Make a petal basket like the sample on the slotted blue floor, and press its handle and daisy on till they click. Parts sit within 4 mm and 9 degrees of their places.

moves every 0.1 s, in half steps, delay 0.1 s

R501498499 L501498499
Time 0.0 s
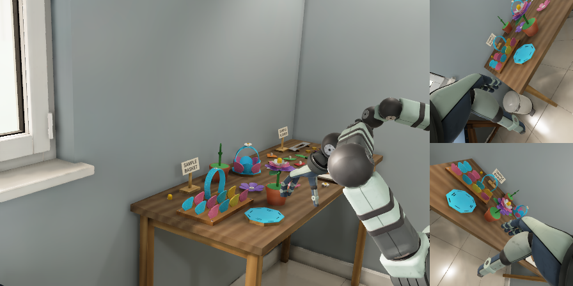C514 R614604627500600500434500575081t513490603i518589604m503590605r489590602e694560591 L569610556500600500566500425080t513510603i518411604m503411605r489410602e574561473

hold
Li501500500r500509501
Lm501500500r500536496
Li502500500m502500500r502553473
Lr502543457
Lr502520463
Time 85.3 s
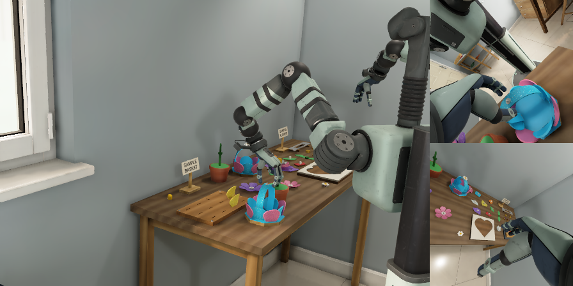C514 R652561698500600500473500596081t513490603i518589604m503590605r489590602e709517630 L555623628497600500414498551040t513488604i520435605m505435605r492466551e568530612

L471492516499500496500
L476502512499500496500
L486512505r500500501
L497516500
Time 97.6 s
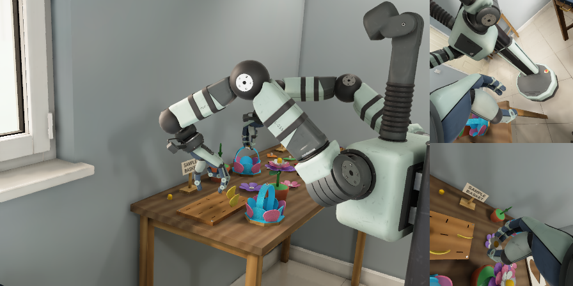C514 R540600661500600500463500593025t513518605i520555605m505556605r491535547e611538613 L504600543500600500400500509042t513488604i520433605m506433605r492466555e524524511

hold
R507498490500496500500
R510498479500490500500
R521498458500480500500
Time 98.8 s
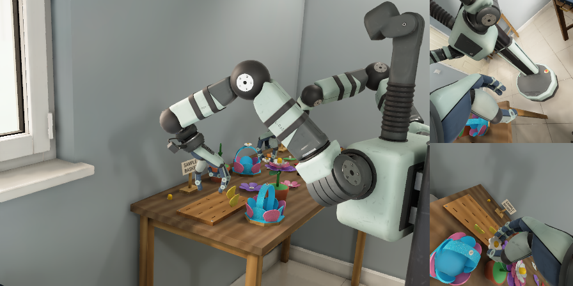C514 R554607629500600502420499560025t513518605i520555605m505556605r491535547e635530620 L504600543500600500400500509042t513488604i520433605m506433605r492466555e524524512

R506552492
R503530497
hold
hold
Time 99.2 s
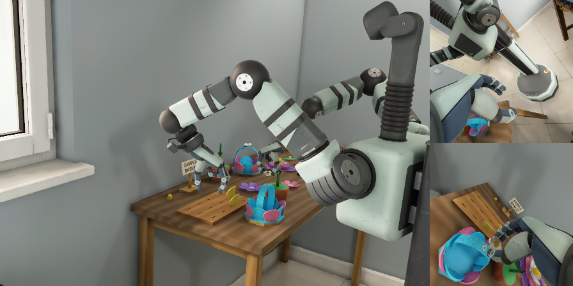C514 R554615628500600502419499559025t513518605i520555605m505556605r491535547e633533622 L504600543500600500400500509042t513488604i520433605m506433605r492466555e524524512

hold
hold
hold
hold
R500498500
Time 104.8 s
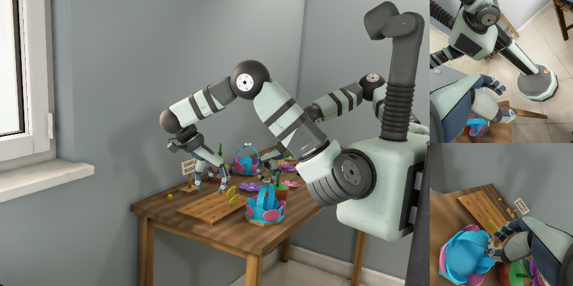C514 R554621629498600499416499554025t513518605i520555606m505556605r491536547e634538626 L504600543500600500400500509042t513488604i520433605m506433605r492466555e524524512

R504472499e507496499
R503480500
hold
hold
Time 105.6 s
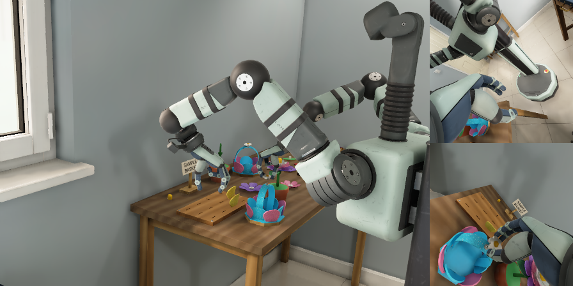C514 R554619630498600500416499554025t513518605i520555606m505556605r491536547e636536626 L504600543500600500400500509042t513488604i520433605m506433605r492466555e524524512

R501514499
R503510497
R503508497
R503508500
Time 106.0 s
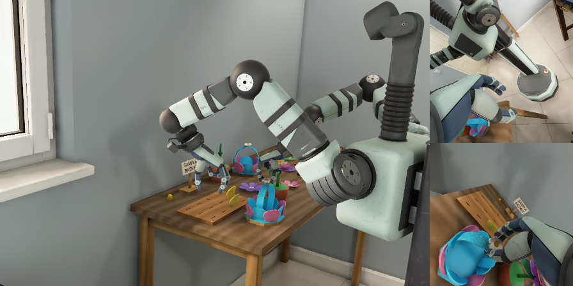C514 R554622630497600500416498555025t513518605i520555606m505556605r491536547e635538627 L504600543500600500400500509042t513488604i520433605m506433605r492466555e524524512

R503508500
hold
hold
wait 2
R504506496
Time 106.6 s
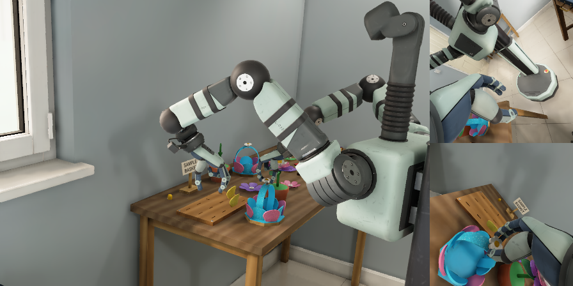C514 R554622630497600500416497555025t513518605i520555606m505556605r491536547e635539627 L504600543500600500400500509042t513488604i520433605m506433605r492466555e524524512

hold
hold
hold
R506496497
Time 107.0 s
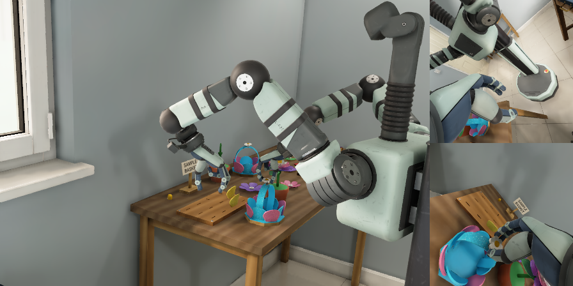C514 R554622629497600500416497555025t513518605i520555606m505556605r491536547e635539627 L504600543500600500400500509042t513488604i520433605m506433605r492466555e524524512

R506484497
R503476500
R501472499
R501482499
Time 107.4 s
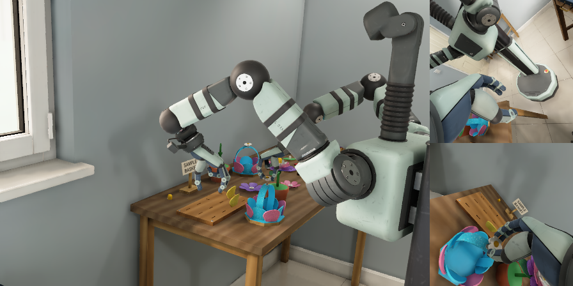C514 R554618629497600499416498555025t513518605i520555606m505556605r491536547e636536626 L504600543500600500400500509042t513488604i520433605m506433605r492466555e524524512

hold
R503498500
hold
R503500500
R501512499501502501500
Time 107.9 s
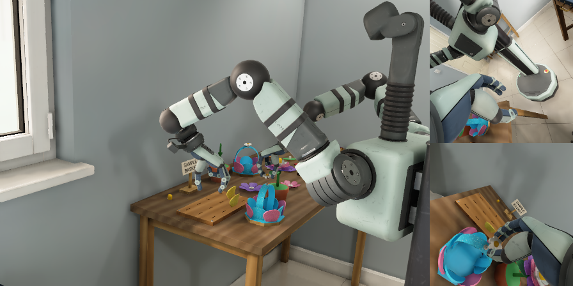C514 R554617629497600499416498555025t513518605i520555606m505556605r491536547e636536626 L504600543500600500400500509042t513488604i520433605m506433605r492466555e524524512

R503524500503502503500
R503524500
R503516500
R501510499
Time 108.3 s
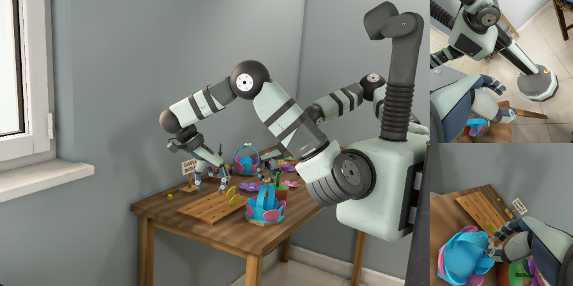C514 R554622630496600501417496555025t513518605i520555606m505556605r491536547e635538627 L504600543500600500400500509042t513488604i520433605m506433605r492466555e524524512

R503508497
R504508499
hold
hold
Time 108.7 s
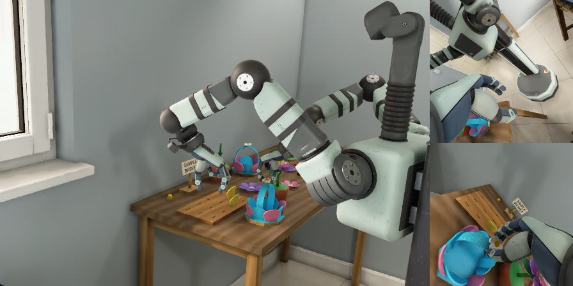C514 R554622630495600501417496555025t513518605i520555606m505556605r491536547e635538627 L504600543500600500400500509042t513488604i520433605m506433605r492466555e524524512

hold
R503508497
R504508496t502512497i499494498m500496499
hold
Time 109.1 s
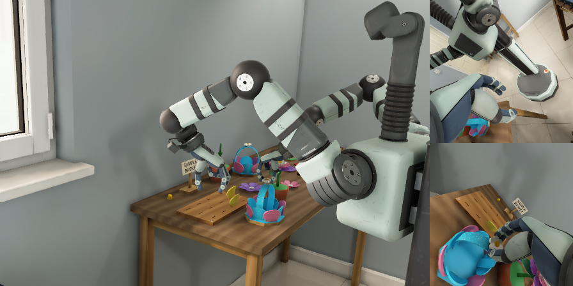C514 R554622629495600501417496555025t513518605i520555606m505556605r491536547e635538627 L504600543500600500400500509042t513488604i520433605m506433605r492466555e524524512

hold
hold
R504494496
R504484496
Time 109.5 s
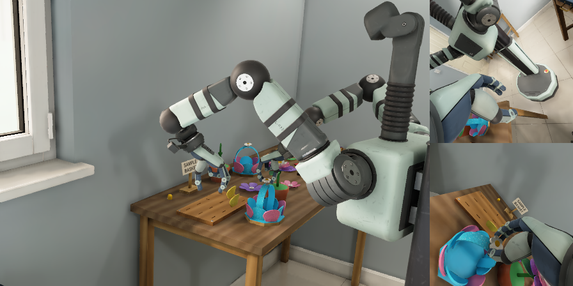C514 R554622629496600501417496556025t513519604i520556605m505557605r491536547e635538627 L504600543500600500400500509042t513488604i520433605m506433605r492466555e524524512

R503476497
R503472500
R503480500
hold
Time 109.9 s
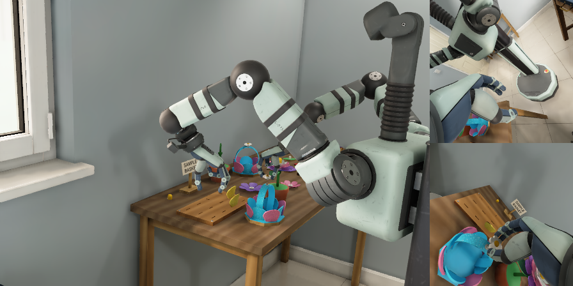C514 R554618629496600501417496555025t514519604i520556605m505557605r491536547e636536625 L504600543500600500400500509042t513488604i520433605m506433605r492466555e524524512

hold
hold
R501514499504502499500
R501526499507502499500
R501524499
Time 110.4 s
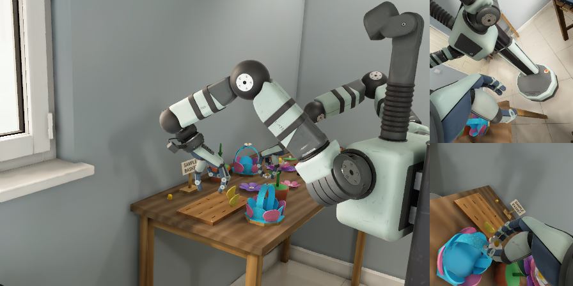C514 R554619629497600502417496556025t514519604i520556605m505557605r491536547e634536625 L504600543500600500400500509042t513488604i520433605m506433605r492466555e524524512

R501514499503500500500
R503510500
R503510500
hold
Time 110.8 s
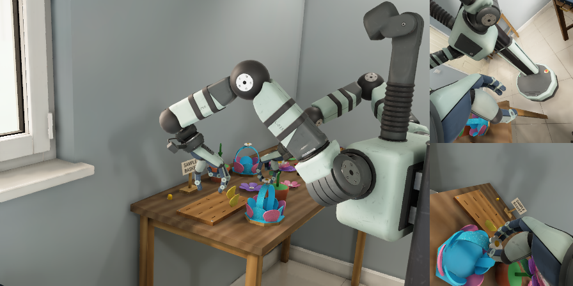C514 R554622629496600505417494556025t513519604i520556605m505557605r491536547e633537625 L504600543500600500400500509042t513488604i520433605m506433605r492466555e524524512

hold
hold
R504508499
hold
hold
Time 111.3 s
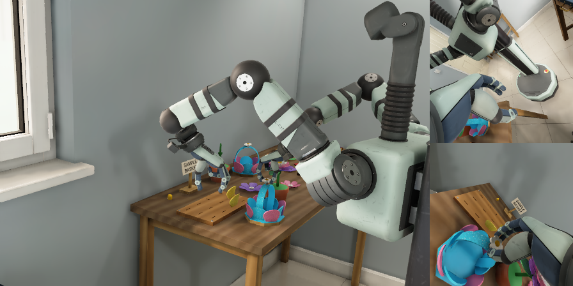C514 R554622629496600505417494556025t513519604i520556605m505557605r491536547e633537625 L504600543500600500400500509042t513488604i520433605m506433605r492466555e524524512

R506506497
hold
hold
R504496499t500511498m500494499e500504503
R504484499e503498500
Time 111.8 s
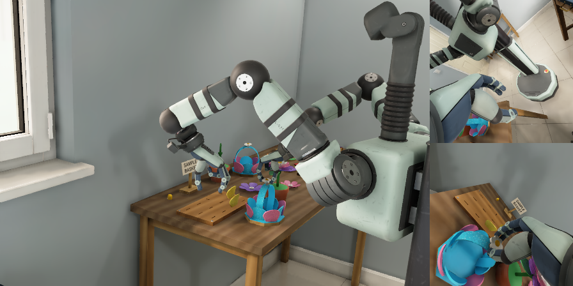C514 R554622629496600505417494556025t513519604i520556605m505557605r491536547e633537625 L504600543500600500400500509042t513488604i520433605m506433605r492466555e524524512

R504476499e506494497
R504472499
R503482497
R501492499
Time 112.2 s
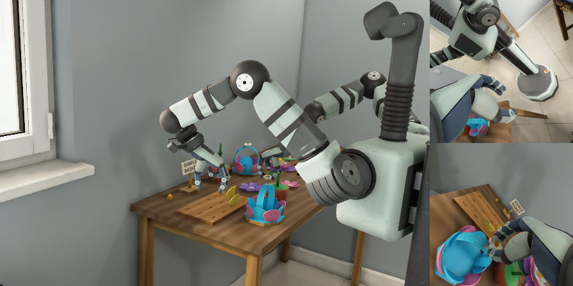C514 R555618629497600504417495556025t513519605i520555605m506557606r491536547e635535625 L504600543500600500400500509042t513488604i520433605m506433605r492466555e524524512

hold
hold
R501512499503502500500
R501522496506502500500
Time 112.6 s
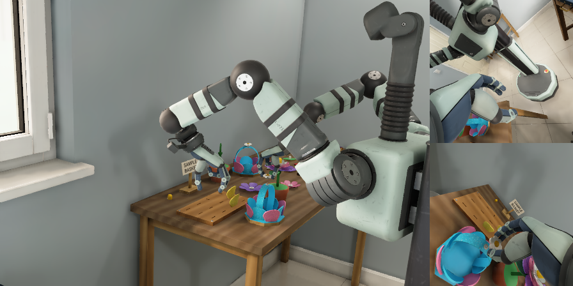C514 R554619629497600505418494556025t513519605i520555605m506557606r491536547e634535625 L504600543500600500400500509042t513488604i520433605m506433605r492466555e524524512

R501522496506502500500
R503514497
R503510500
R503510500
